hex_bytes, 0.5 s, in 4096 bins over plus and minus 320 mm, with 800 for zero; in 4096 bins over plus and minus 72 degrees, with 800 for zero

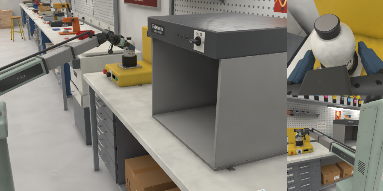R -116 431 2319, 55 50 67, 77 0 -64, 93. Camera 662, 0 32 95, 100 1 0

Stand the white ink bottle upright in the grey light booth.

82B80086D800800800018
